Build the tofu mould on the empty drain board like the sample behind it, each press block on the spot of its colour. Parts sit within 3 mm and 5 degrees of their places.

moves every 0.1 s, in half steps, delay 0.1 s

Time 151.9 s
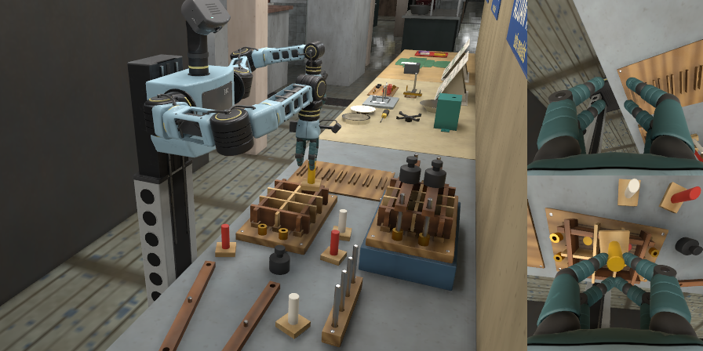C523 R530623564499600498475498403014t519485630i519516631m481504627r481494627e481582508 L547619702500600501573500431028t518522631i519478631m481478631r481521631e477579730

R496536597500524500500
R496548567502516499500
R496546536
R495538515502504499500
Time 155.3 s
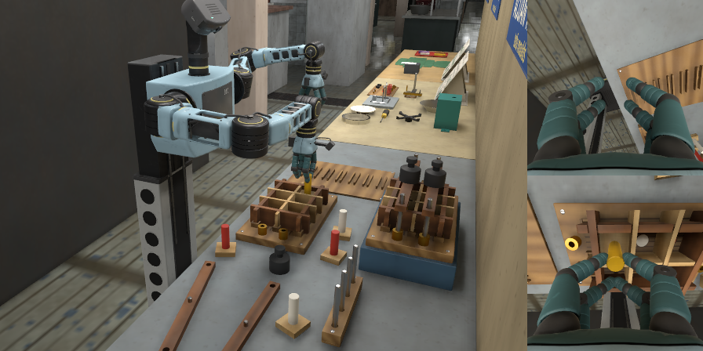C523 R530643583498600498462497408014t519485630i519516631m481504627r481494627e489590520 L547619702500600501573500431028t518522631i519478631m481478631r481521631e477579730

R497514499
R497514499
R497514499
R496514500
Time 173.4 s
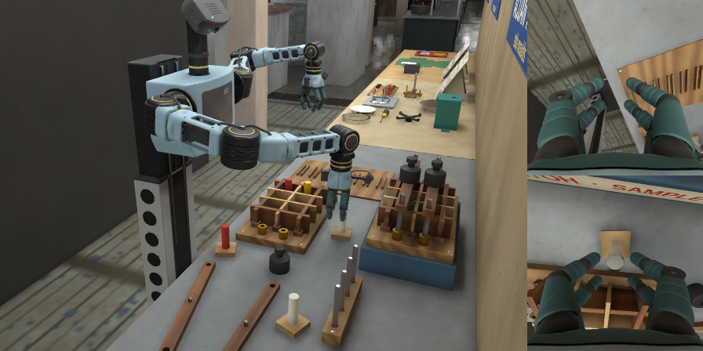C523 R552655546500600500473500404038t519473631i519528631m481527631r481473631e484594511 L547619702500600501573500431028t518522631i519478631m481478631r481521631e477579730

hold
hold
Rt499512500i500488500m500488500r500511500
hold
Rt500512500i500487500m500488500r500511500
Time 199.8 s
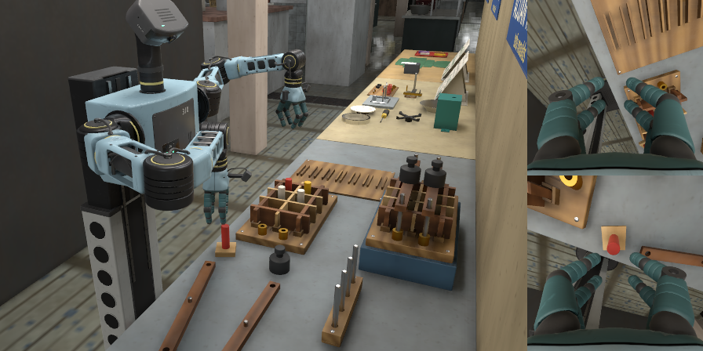C523 R468645521500600500499500400037t518473631i519527631m481527631r481472631e454588446 L524619645500600500573500431028t518522631i519478631m481478631r481521631e454579673

hold
hold
hold
hold
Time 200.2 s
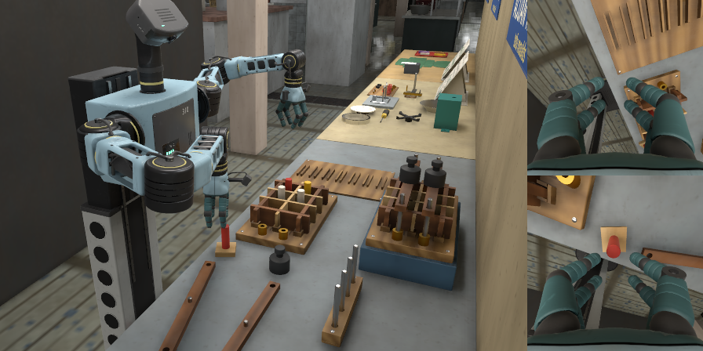C523 R468648521500600500499500400037t518473631i519527631m481527631r481472631e454589446 L524619645500600500573500431028t518522631i519478631m481478631r481521631e454579673

R498508501
R500518500
R500532500
R500542500501500497500
R497540499
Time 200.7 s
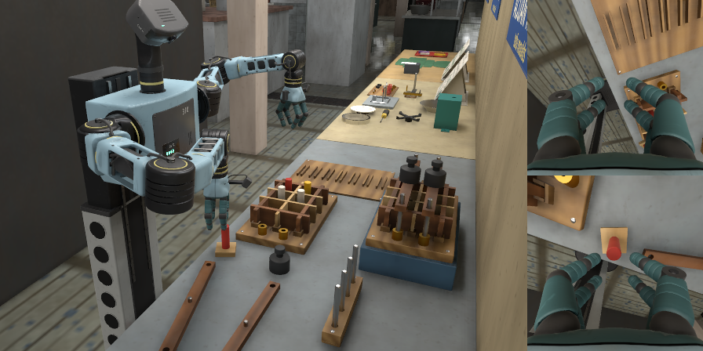C523 R468650521500600500499500400037t518473631i519527631m481527631r481472631e454590447 L524619645500600500573500431028t518522631i519478631m481478631r481521631e454579673

R497530499
R497518499
hold
hold
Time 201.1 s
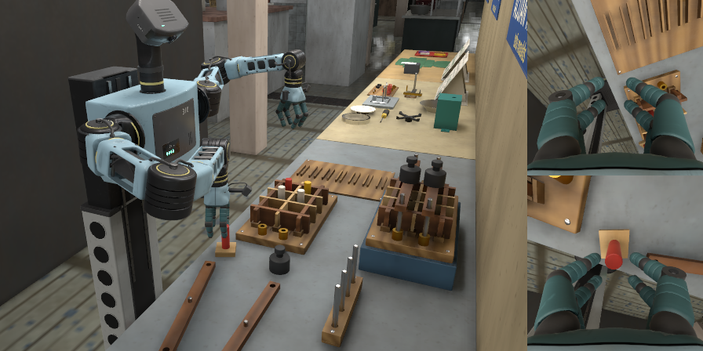C523 R468655522500600500499500400037t518473631i519527631m481527631r481472631e454593447 L524619645500600500573500431028t518522631i519478631m481478631r481521631e454579673

hold
hold
Rt500511500i500488500m500489500r500512500
Rt500512500
Rt500512500i500488500m500489500r500512500
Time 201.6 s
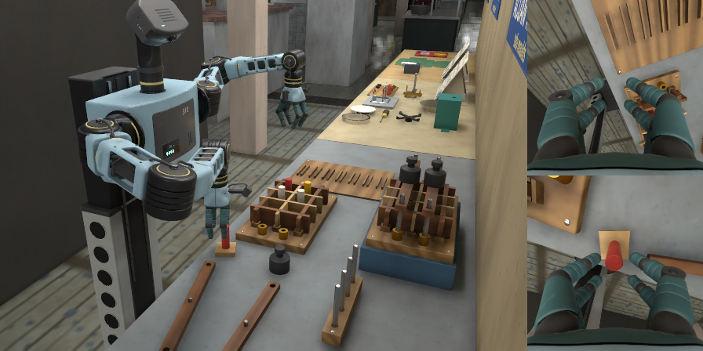C523 R468656522501600500499500400033t518476631i519525631m481525631r481474631e454593447 L524619645500600500573500431028t518522631i519478631m481478631r481521631e454579673

Rt500505500i500495500m500490500r500507500
Rt500499500i500500499m500496501r500505500
Ri500500499m500496500r500505500
Rt500507498i500490497m500494498r500507498
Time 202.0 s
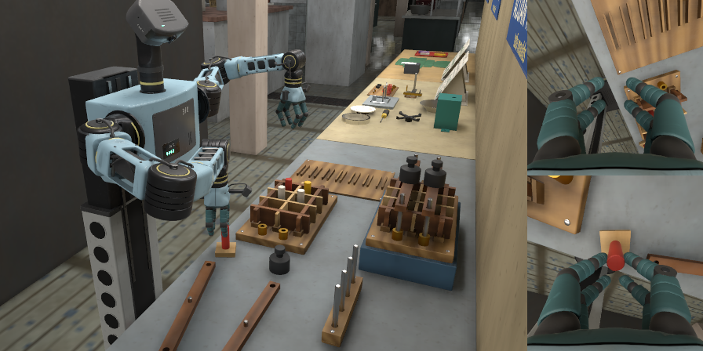C523 R468656522501600500499500400019t518483632i519519632m481513631r481486631e454593447 L524619645500600500573500431028t518522631i519478631m481478631r481521631e454579673

Rt500518493i500476490m500481490r500519490
Rt500525488i500465481m500470481r500529481
Rt500526486i500462478m500473481r500527481
R497492499i500462477
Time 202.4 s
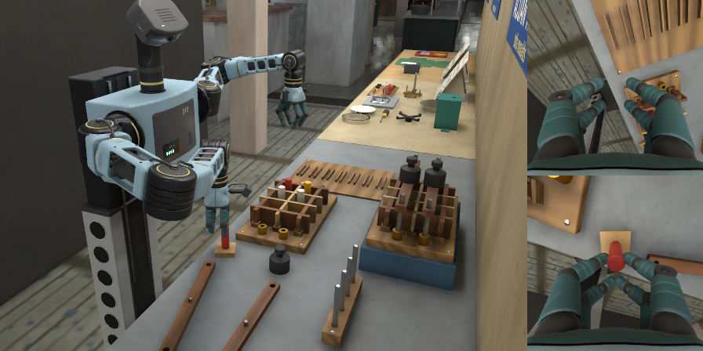C523 R468656522501600500499500400015t518486631i519517631m481506628r481495628e454593447 L524619645500600500573500431028t518522631i519478631m481478631r481521631e454579673

R497482499t500522489i500465480m500477485r500522485
R499458498t500516493i500473487m500485492r500515492
R503430501t500511496i500480492m500492496r500508496
R509404507500502500500
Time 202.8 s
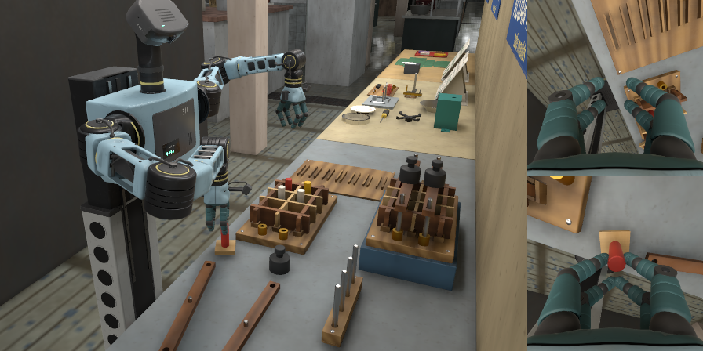C523 R469653522501600500499500400015t518486630i519517631m481505628r481495628e453592447 L524619645500600500573500431028t518522631i519478631m481478631r481521631e454579673

R521386515500506500500t500513495i500478491m500490495r500510495
R540382529499510503500t500516493i500474488m500486492r500514492
R561390541499514503500t500518492i500471486m500483490r500517490
R580408555498520501500t500520491i500467483m500480488r500520488
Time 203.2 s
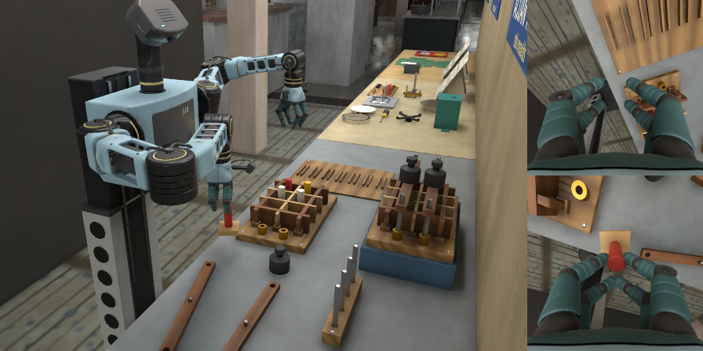C523 R472637523501600500497500400016t518485631i519517631m481506628r481495628e456584449 L524619645500600500573500431028t518522631i519478631m481478631r481521631e454579673

R597432565500524500500t500523489i500465480m500477485r500523485
R607454572500526500500t500525487i500462477m500474482r500525482
R613476576499528498500
R615490577499528498500
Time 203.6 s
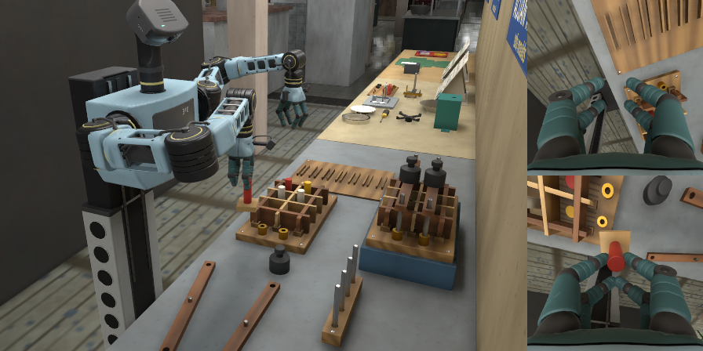C523 R486625533499600499485499401015t518486631i519517631m481505628r481495628e464578460 L524619645500600500573500431028t518522631i519478631m481478631r481521631e454579673

R615502577499528498500
R612512574498528496500
R602522567498526496500
R584532554498520496500
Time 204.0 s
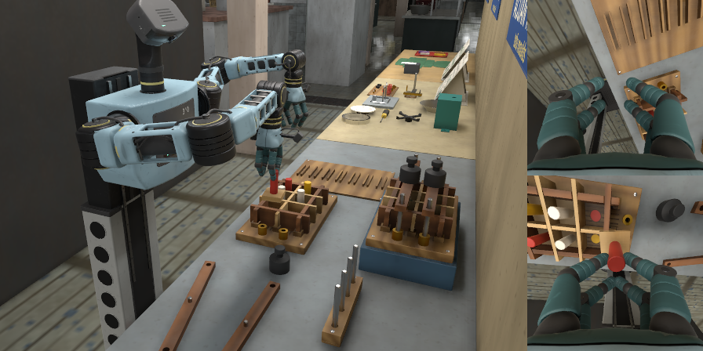C523 R504624545498600498470498404015t518486631i519517631m481505628r481495628e471577478 L524619645500600501573500431028t518522631i519478631m481478631r481521631e454579673

R559544536498514496500
R535546522
R517542508
R505530502
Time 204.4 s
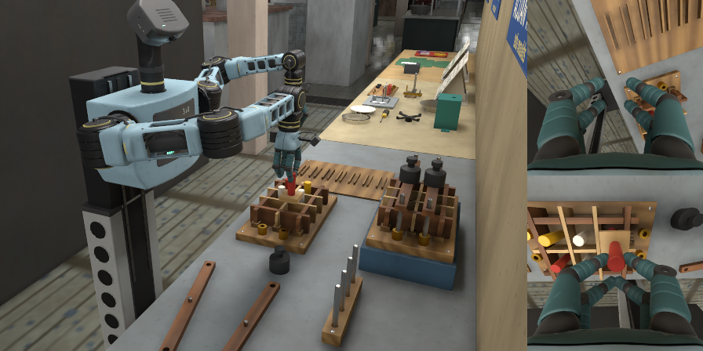C523 R516630553498600497462497408015t518486631i519517631m481505628r481495628e474579490 L524619645500600500573500431028t518522631i519478631m481478631r481521631e454579673

R500518500501502497500t500522489i500465480m500477485r500522485
Rt500516493i500473487m500485492r500514492
Rt500511496i500480492m500492496r500508496
hold
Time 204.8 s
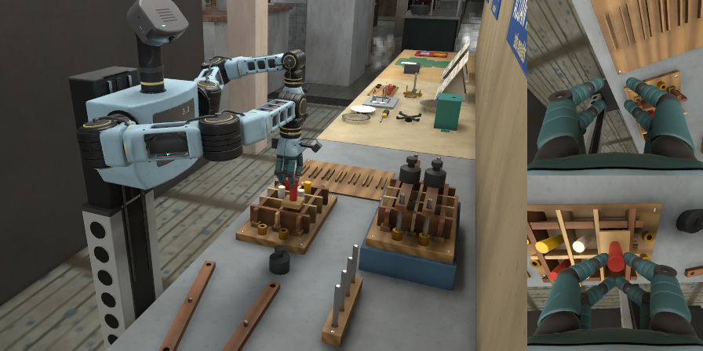C523 R517634553499600498461497408015t518486631i519517631m481505628r481495628e474581491 L524619645500600500573500431028t518522631i519478631m481478631r481521631e454579673

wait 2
R499500498
R502502499499500498500
R502506499
R499510498
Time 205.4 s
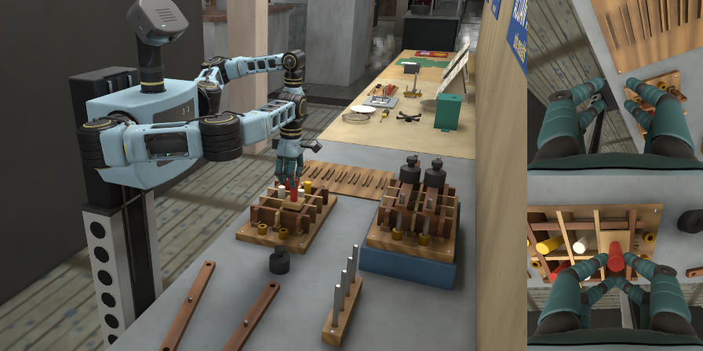C523 R517634553500600498461498408016t518485631i519517631m481506628r481494628e474581491 L524619645500600500573500431028t518522631i519478631m481478631r481521631e454579673

R497512499
R497514499
R497514499
R497514499
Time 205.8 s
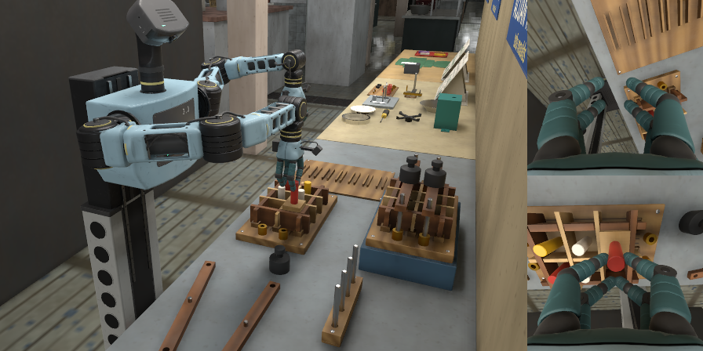C523 R517636553500600497461498408016t518485631i519517631m481506628r481494628e474582491 L524619645500600500573500431028t518522631i519478631m481478631r481521631e454579673

R497514499
R497514499
R497514499
R497514499
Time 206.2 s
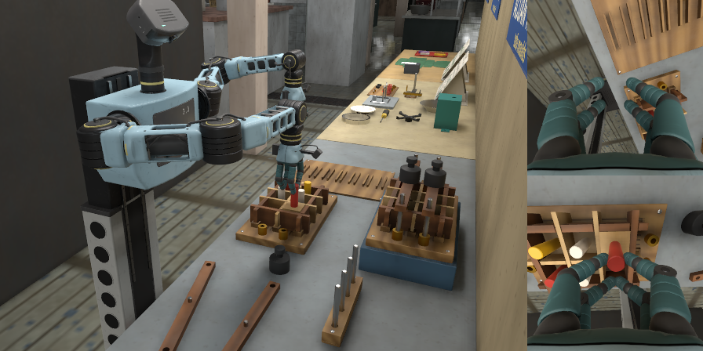C523 R518639553500600497461498408016t518485631i519517631m481506628r481494628e474583491 L524619645500600500573500431028t518522631i519478631m481478631r481521631e454579673

R497514497
R497514497
R497514497
R497514499
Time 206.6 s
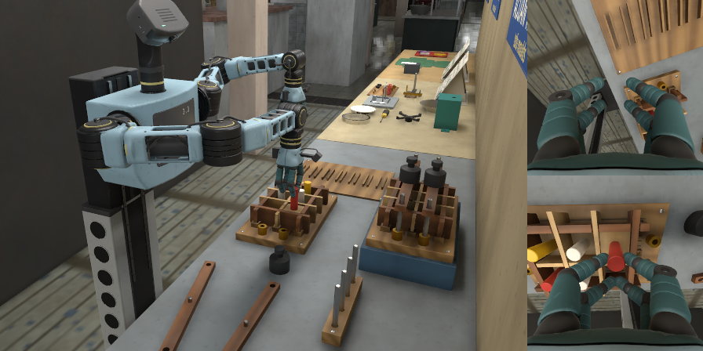C523 R517641553500600497461498408016t518485631i519517631m481506628r481494628e474584491 L524619645500600500573500431028t518522631i519478631m481478631r481521631e454579673

R497514499
R497514499
R497514499
R497514499
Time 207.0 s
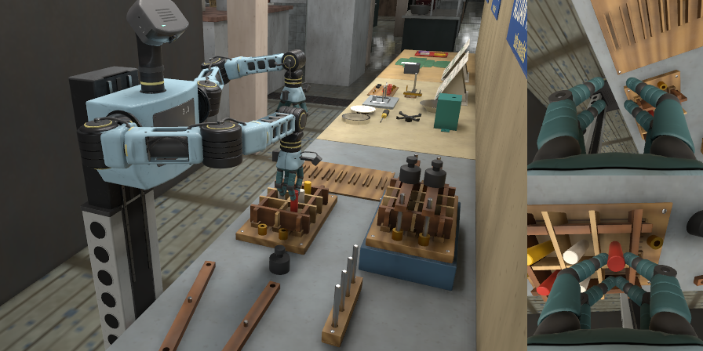C523 R518644553500600497461498408016t518485631i519517631m481506628r481494628e474585491 L524619645500600500573500431028t518522631i519478631m481478631r481521631e454579673

R497514499
R497514499
R497514499
R497514499
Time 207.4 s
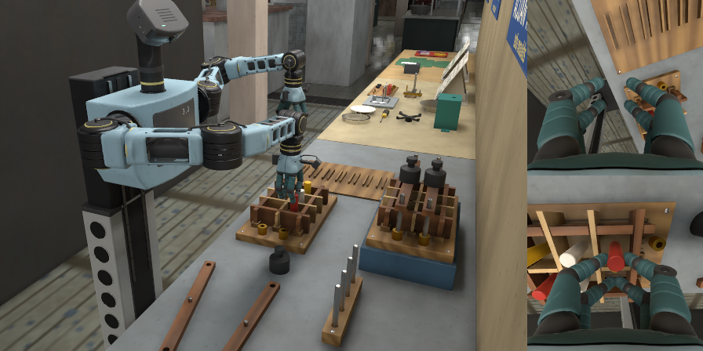C523 R518646553500600497461498408016t518485631i519517631m481506628r481494628e474586491 L524619645500600500573500431028t518522631i519478631m481478631r481521631e454579673

R496514500
R496512500
R497512499
R497512499
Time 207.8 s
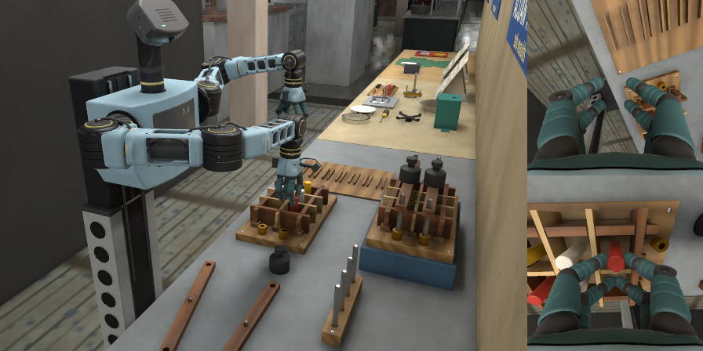C523 R517649553500600497461498408016t518485631i519517631m481506628r481494628e474587491 L524619645500600500573500431028t518522631i519478631m481478631r481521631e454579673

R497510499
hold
Rt500513495i500477490m500489495r500510495
Rt500516494i500474488m500486493r500514493
Rt500518492i500470485m500483490r500517490
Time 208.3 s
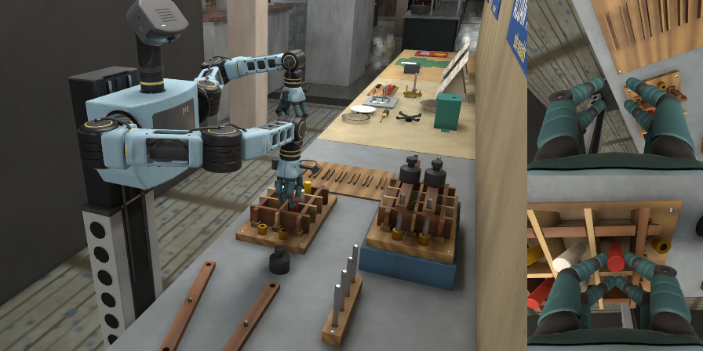C523 R517650553500600497461498408015t518486631i519517631m481506628r481495628e474588491 L524619645500600500573500431028t518522631i519478631m481478631r481521631e454579673

Rt500520490i500467482m500480487r500520487
R497498499t500522489i500464479m500477485r500523485
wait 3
Rt500519492i500469483m500480488r500519488
Rt500508497i500486495m500491496r500509496
Rt500499500i500501500m500501500r500499500
Rt500497500i500503500m500504500r500496500
R497500499t500496500i500504500m500506500r500494500
Rt500488500i500511500m500516502r500484502
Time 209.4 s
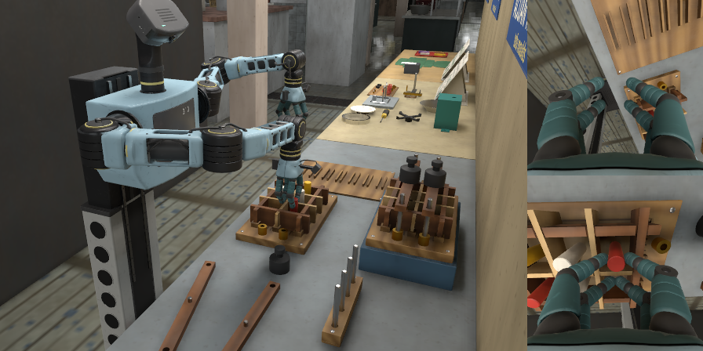C523 R517650553500600497461498408019t518484631i519519632m481507628r481493628e474588491 L524619645500600500573500431028t518522631i519478631m481478631r481521631e454579673

Rm500517502r500483502
Rt500493500i500505499m500514502r500486502
Rm500508501r500492501
Rr500496501
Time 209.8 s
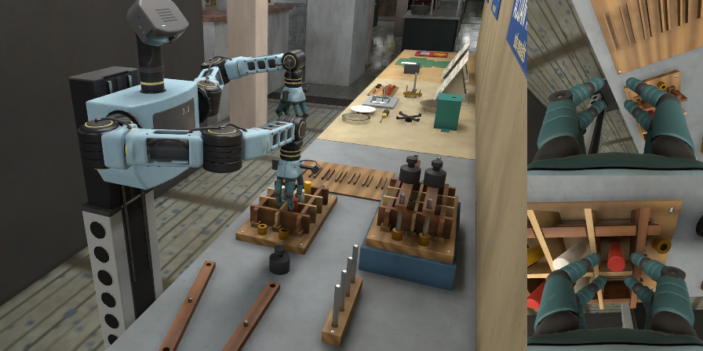C523 R517650553500600497461498408039t518473631i519528631m481523630r481477630e474588491 L524619645500600500573500431028t518522631i519478631m481478631r481521631e454579673

R497498499i500499500
R497490499
R497476497
R495458487
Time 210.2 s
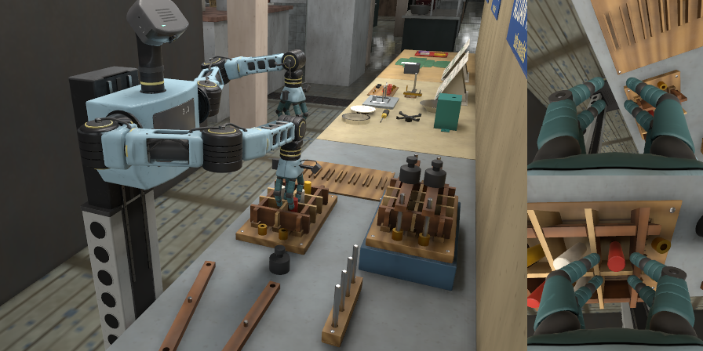C523 R517649553500600497461498408038t518473631i519527631m481526631r481474631e474588491 L524619645500600500573500431028t518522631i519478631m481478631r481521631e454579673

R493442473500502500500
R487440443500504500500
R481446408500508500500
R474464378501510502500
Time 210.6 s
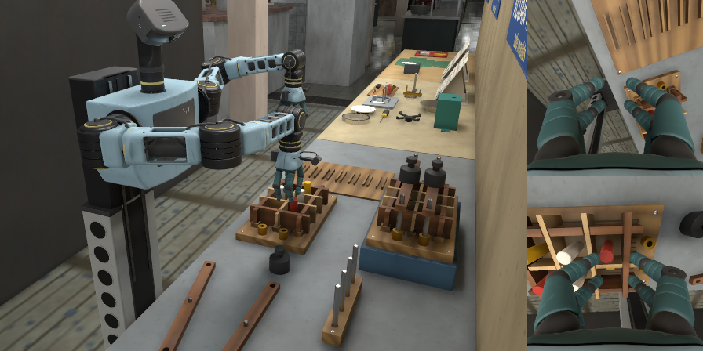C523 R517641548500600497460498409038t518473631i519527631m481526631r481474631e474584487 L524619645500600500573500431028t518522631i519478631m481478631r481521631e454579673

R471478360501510502500
R468490353501510502500
R467496351501510502500
R467498351501512502500
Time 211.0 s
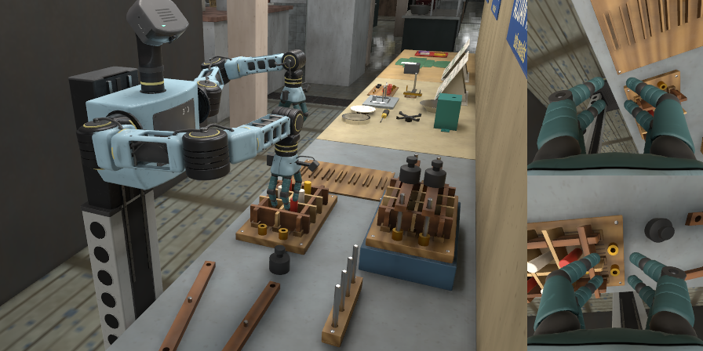C523 R513638527500600498455499411038t518473631i519527631m481527631r481474631e469582468 L524619645500600500573500431028t518522631i519478631m481478631r481521631e454579673

R466500349499512503500
R466500349498512501500
R466500349498510501500
R466500349500510500500
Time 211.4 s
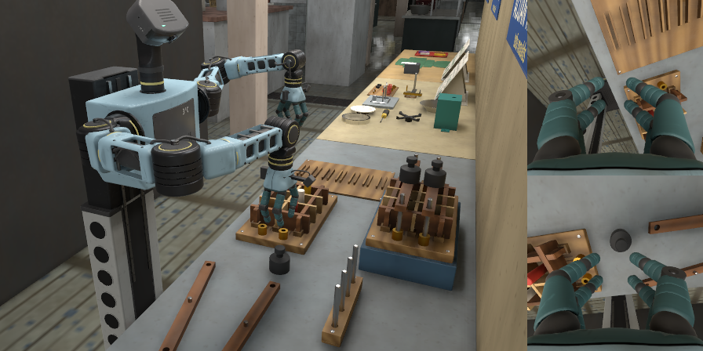C523 R508637504500600499449499414038t518473631i519527631m481527631r481474631e457582450 L524619645500600500573500431028t518522631i519478631m481478631r481521631e454579673

R468500348501510502500
R468502348501512502500
R468502348500512500500
R468500348498512501500
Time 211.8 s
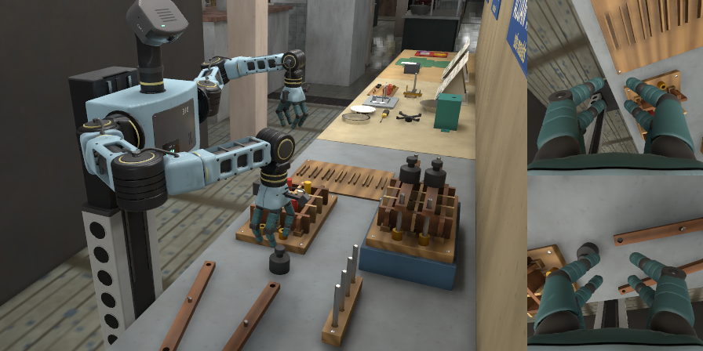C523 R504638480500600500444500417038t518473631i519527631m481527631r481474631e442583438 L524619645500600500573500431028t518522631i519478631m481478631r481521631e454579673

R466500349498512501500
R466500349498510501500
R466500349500510500500e427496477
R469500350500510500500
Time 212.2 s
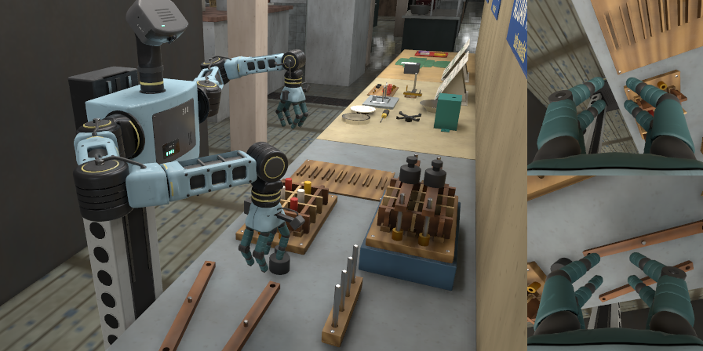C523 R499638456500600500439500421038t518473631i519527631m481527631r481474631e428585431 L524619645500600500573500431028t518522631i519478631m481478631r481521631e454579673

R469500350500512500500
R469500350498512501500
R469500350498512501500
R469500350498512501500
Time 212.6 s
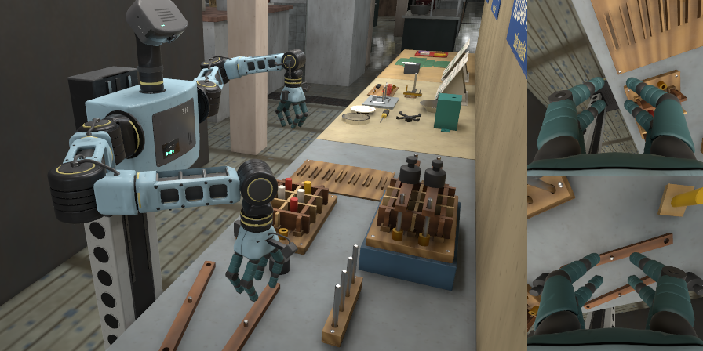C523 R495638432500600500434500424038t518473631i519527631m481527631r481474631e419584428 L524619645500600500573500431028t518522631i519478631m481478631r481521631e454579673

R468502353500510500500
R469510361500510500500
R474520376497508499500
R480532406497508499500
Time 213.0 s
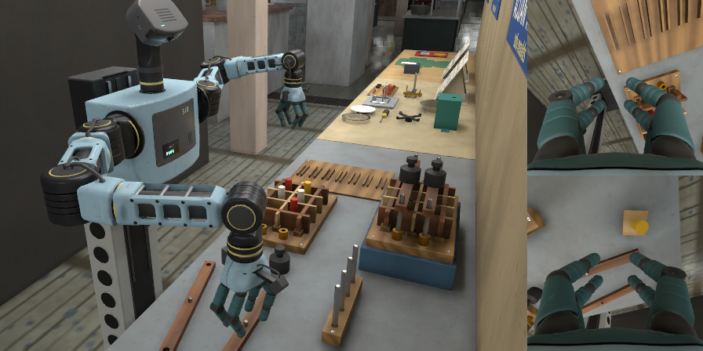C523 R490638412499600501431500428038t518473631i519527631m481527631r481474631e416585428 L524619645500600500573500431028t518522631i519478631m481478631r481521631e454579673

R486544436
R491546465
R496538484
R498526494
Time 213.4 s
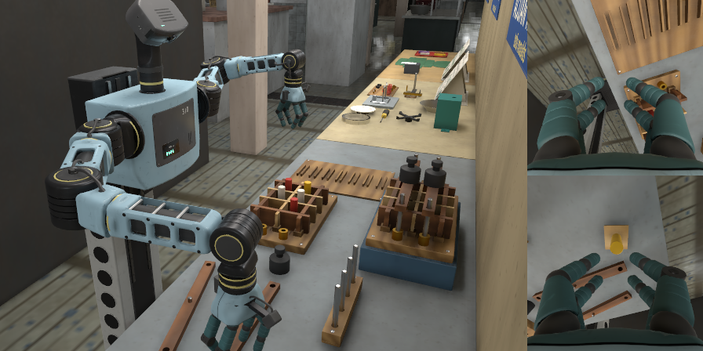C523 R488644400499600501428500430038t518473631i519527631m481527631r481474631e417587428 L524619645500600500573500431028t518522631i519478631m481478631r481521631e454579673

hold
hold
hold
hold
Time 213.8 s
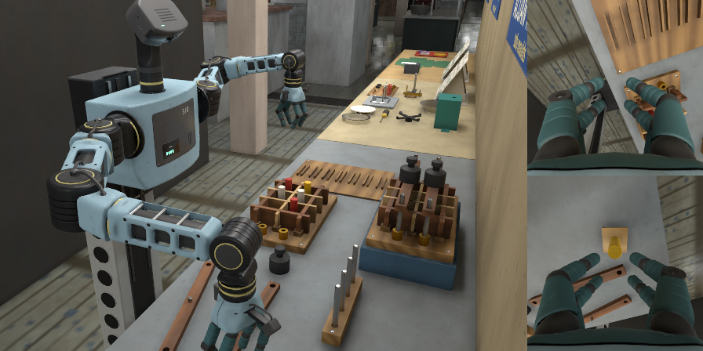C523 R488648399500600500428500430038t518473631i519527631m481527631r481474631e417588428 L524619645500600500573500431028t518522631i519478631m481478631r481521631e454579673

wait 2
R498508501
R500518500
R500532500
R498540501
